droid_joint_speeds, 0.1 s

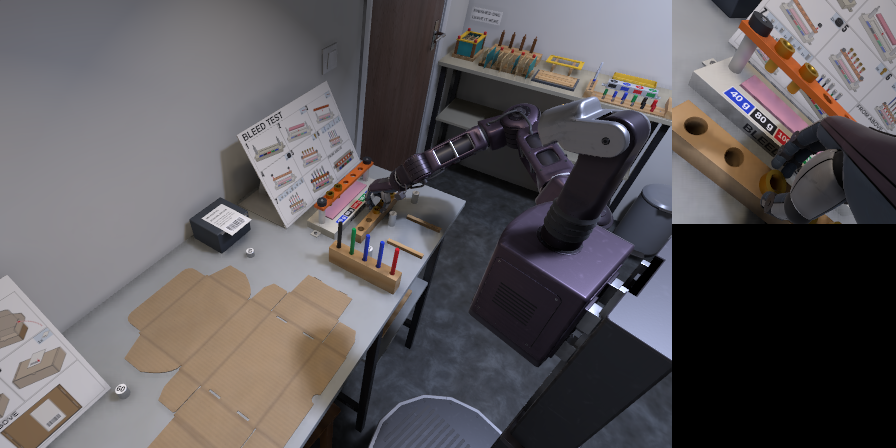R joints 101 42 -124 104 -129 40 -110, 548 -130 50, 0 0 -100, 96 27 0, 22, tips 13 22 104, 20 57 105, 6 56 105, -8 34 55, -18 33 50. Torso joints 710. Base. Camera -58 574 843, 54 -49 -69, -65 -76 3

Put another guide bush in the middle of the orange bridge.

[0.00, 0.00, 0.00, 0.00, 0.00, 0.00, 0.00, 0.83, 0.000, 0.000, 0.000, 0.000, -0.012, 0.000, 0.000, -0.014, 0.008, 0.000, 0.000, 0.000, 0.000, 0.000, 0.000, 0.000, 0.000, 0.000, 0.00]
